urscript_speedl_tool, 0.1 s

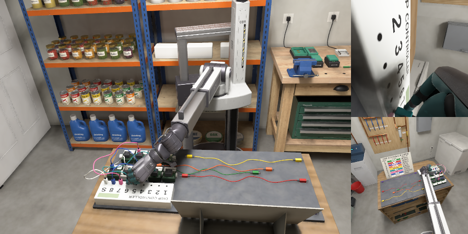R -248 848 870, -79 56 23, -27 3 -96, 0, tips 16 40 122, 16 62 122, 7 32 70, -8 29 63, -17 31 56. Base. Camera 925, -4 54 84, 100 7 0

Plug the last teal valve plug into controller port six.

speedl(in_tool([0.009, -0.001, 0.006, 0.00, 0.00, 0.00]), a=5)
rq_move(255)
set_thumb([0.000, 0.000, 0.000])
set_index([0.000, 0.000, 0.000])
set_middle([0.000, 0.000, 0.000])
set_ring([0.000, 0.000, 0.000])
set_little([0.000, 0.000, 0.000])
set_base([0.000, 0.000, 0.00])
